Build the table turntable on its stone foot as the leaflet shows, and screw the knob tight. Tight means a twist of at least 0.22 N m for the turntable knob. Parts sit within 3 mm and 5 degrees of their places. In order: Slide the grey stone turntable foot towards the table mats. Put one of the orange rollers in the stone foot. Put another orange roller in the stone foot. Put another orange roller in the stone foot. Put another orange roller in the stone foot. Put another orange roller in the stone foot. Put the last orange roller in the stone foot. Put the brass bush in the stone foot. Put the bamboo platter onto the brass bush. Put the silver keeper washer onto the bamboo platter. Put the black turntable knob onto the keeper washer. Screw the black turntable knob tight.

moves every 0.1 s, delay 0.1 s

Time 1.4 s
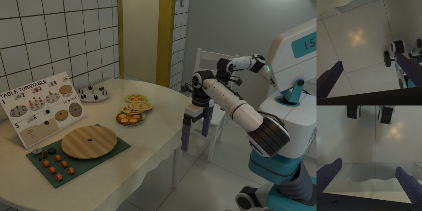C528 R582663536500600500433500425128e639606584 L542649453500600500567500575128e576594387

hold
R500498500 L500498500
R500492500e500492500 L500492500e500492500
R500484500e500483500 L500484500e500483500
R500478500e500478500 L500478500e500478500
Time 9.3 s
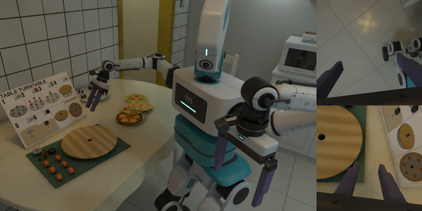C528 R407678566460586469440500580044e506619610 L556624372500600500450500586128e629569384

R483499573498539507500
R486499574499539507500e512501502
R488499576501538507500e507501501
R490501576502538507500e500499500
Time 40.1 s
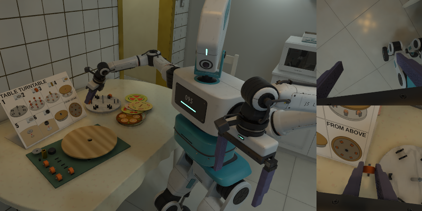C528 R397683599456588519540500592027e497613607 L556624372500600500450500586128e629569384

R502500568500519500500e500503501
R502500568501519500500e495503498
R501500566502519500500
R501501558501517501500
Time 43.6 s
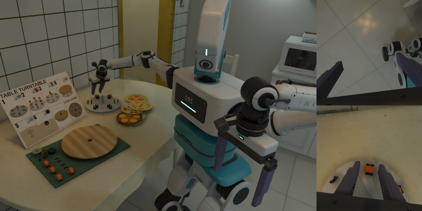C528 R398690645469588536576500565044e491614604 L556624372500600500450500586128e629569384

R503492443499484499500e518501509
R503499435499482498500e514500505
R503501431498481498500e507499503
R502501431498481498500e502500501
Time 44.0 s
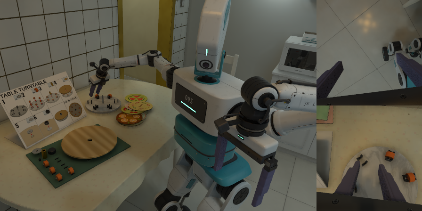C528 R399685622463588528560500580044e499613608 L556624372500600500450500586128e629569384

R500502431498481498500e495501498
R499502431499481498500
R498501431499481498500
R497501432499481498500
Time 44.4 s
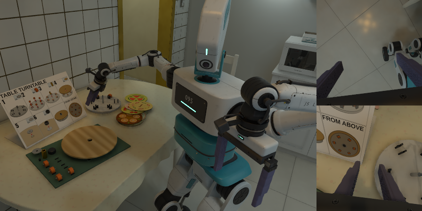C528 R400685592458590516535500594044e497613607 L556624372500600500450500586128e629569384

R496501432499481498500
R495501432499481498500
R494501433499481498500
R493501433499482498500
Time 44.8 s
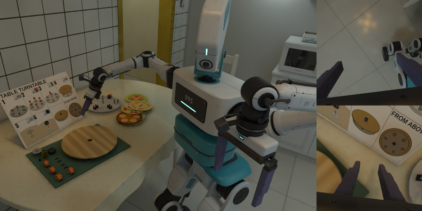C528 R398685562458591503507499600044e487614602 L556624372500600500450500586128e629569384

R491500434500482498500
R490500434500481498500
R489500434500481498500e465502468
R488500435500481499500e466501463
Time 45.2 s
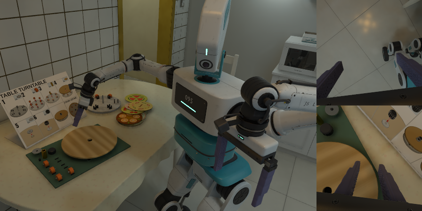C528 R394686533462592492478500598044e472616592 L556624372500600500450500586128e629569384

R487499435500481499500e468500460
R486500435500482499500
R484500435500482499500
R484501437501482499500
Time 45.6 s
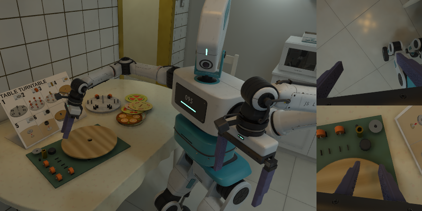C528 R388686504468593483452500588044e458616573 L556624372500600500450500586128e629569384

R484501442501483499500
R485502450500485500500
R489509468500490500500
R494514485500496501500
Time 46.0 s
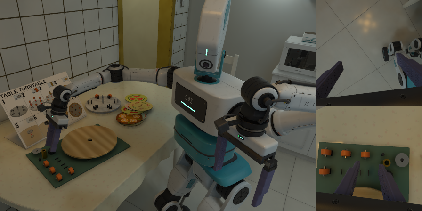C528 R382686478476594476431500572044e449618549 L556624371500600500450500586128e629569384

R497511496499499501500
R499506500
hold
hold
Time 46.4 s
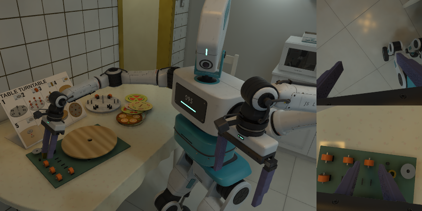C528 R380691474477594475428500569044e448620545 L556624372500600500450500586128e629569384

hold
R499502499
R498505498500499500500
R497511497
R496517496500499500500
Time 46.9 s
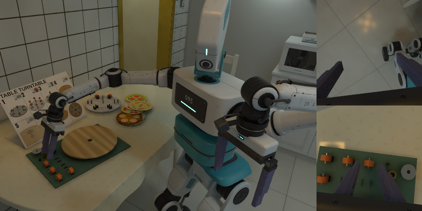C528 R380692474476594475427500569044e448621544 L556624372500600500450500586128e629569384

R495521495
R495520494
R496514496
R498506498
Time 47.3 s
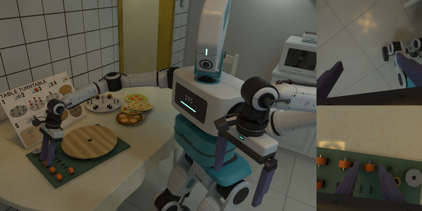C528 R378700472477594475427501568044e448625539 L556624372500600500450500586128e629569384

R499502500
hold
hold
R500500500500500500474
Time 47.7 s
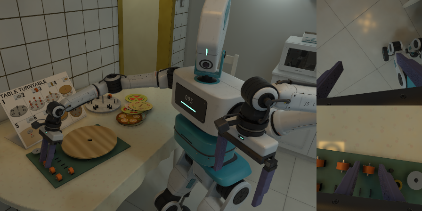C528 R377702471477594475427500568044e448626538 L556624372500600500450500586128e629569384

R500500500
hold
hold
hold
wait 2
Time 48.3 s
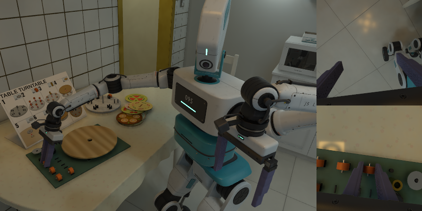C528 R377702471477594475427500568027e448626538 L556624372500600500450500586128e629569384

hold
R500496500
R500490501
R502477504
R504466510500501500500
R509464526500503500500
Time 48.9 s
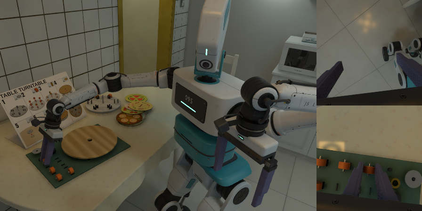C528 R377697472477594475427500568027e448623540 L556624372500600500450500586128e629569384

R514469542500505499500
R519481555500506499500
R521493561500507499500e520490559
R522499563500508499500e525495555
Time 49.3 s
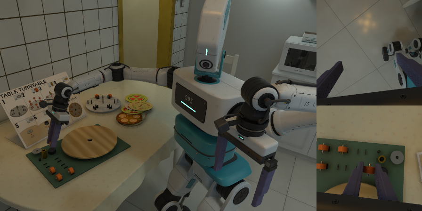C528 R383684489474594476432500573027e451617560 L556624372500600500450500586128e629569384

R523501563500507499500e529498552
R522501563501507499500
R522501563500507499500
R522501563500508499500
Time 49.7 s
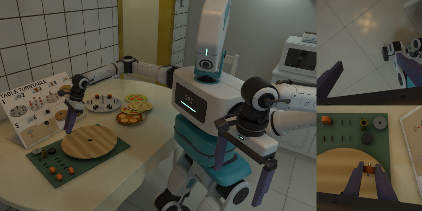C528 R393683516472594479440499580027e464615583 L556624372500600500450500586128e629570384

R522501563500508499500
R522501563500507499500
R522500563500507499500
R522500562501507499500
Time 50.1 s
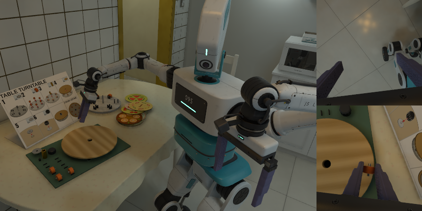C528 R402683544470594482450500587027e483614600 L556624372500600500450500586128e629569384

R522500562501507499500e542498520
R521500562500507500500e542501516
R521501563500508500500
R522501563501508499500
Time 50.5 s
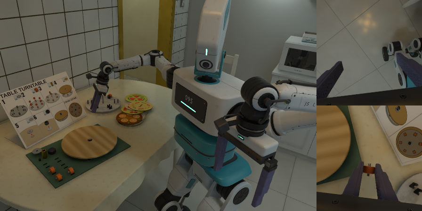C528 R412683571468594486460500591027e503613609 L556624372500600500450500586128e629569384

R522500562501507499500
R522500563500507500500e530500504
R522500563500508500500e528504503
R521500562500508500500
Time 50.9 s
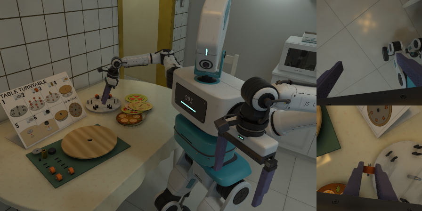C528 R422683599467594489470500595027e518612612 L556624372500600500450500586128e629569384

R521501561501507500500
R519502554501506500500
R515504543501505500500
R509510526501504500500e501507500
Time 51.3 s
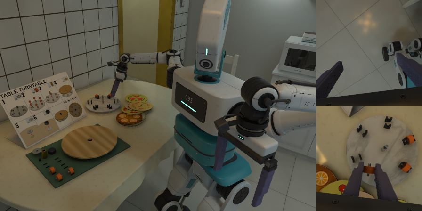C528 R431684625466594493480501598027e526613612 L556624372500600500450500586128e629569384

R504514512
R501510504
R500504501
hold
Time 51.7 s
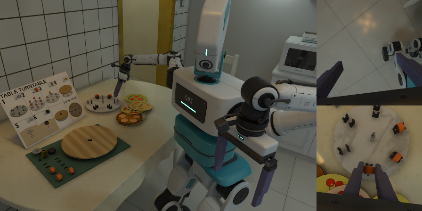C528 R433688632466594495484500599027e527615612 L556624372500600500450500586128e629570384

hold
R500501500
R500503500
R499507500
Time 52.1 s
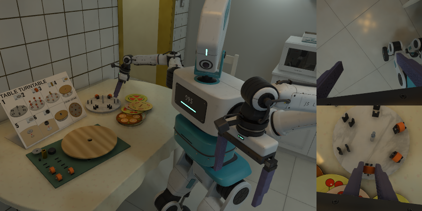C528 R433689632466594495484500599027e527615612 L556624372500600500450500586128e629570384

R499510500
R500513500
R501515500
R500514500
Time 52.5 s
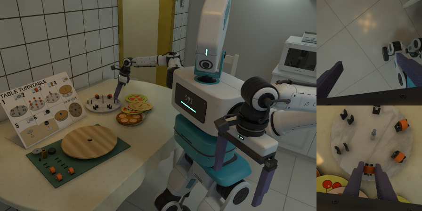C528 R433694632466594495484500599027e526616612 L556624372500600500450500586128e629570384

R500512500
R500508500
R500504500500500500517
hold
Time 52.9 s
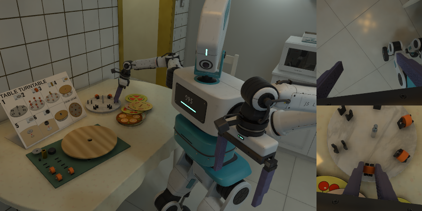C528 R433698632466594495484500599027e525617612 L556624372500600500450500586128e629570384

R500501500
hold
hold
hold
